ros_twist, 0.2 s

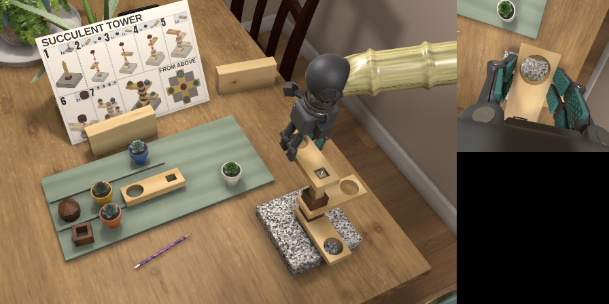R 677 -208 247, 16 0 -99, 0 -100 0, 57. Camera 94 272 1123, 56 -29 -78, -43 -90 2

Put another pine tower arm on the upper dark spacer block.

twist: {linear: {x: 0.002, y: -0.003, z: -0.108}, angular: {x: 0.00, y: 0.00, z: 0.00}}
gripper: {position: 0.048}
